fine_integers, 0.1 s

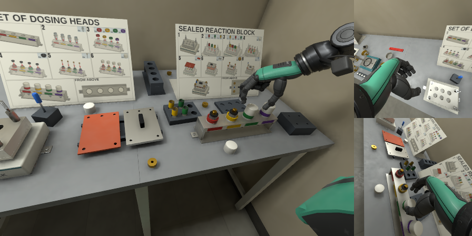R 411 -446 138, 1 0 -100, 79 62 1, 49, tips 15 15 124, 24 79 125, 7 79 126, -10 40 66, -22 39 59. L 616 380 336, -5 -36 -93, -84 -48 23, 44, tips 15 -17 124, 21 -76 125, 4 -76 125, -12 -76 122, -28 -78 110. Base. Head -26 30. Camera 182 -40 390, 64 -38 -67, -43 -90 10
41138,-44592,13756,13697,28240,85,4882,1473,1505,12439,2356,7867,12531,665,7908,12567,-1022,4024,6586,-2155,3877,5946,61579,38033,33603,24371,-13538,1882,4371,1497,-1733,12444,2115,-7611,12517,372,-7596,12524,-1245,-7631,12157,-2761,-7835,10959,0,0,0,-4524,5250

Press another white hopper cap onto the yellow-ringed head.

39765,-42163,14220,11186,29333,87,4935,1452,1478,12439,2355,7921,12532,662,7918,12565,-1028,4037,6524,-2126,3870,5949,61568,38043,33616,24371,-13538,1884,4363,1486,-1653,12462,2112,-7615,12514,369,-7601,12520,-1243,-7648,12160,-2756,-7853,10957,2,-3,-1,-4519,5249
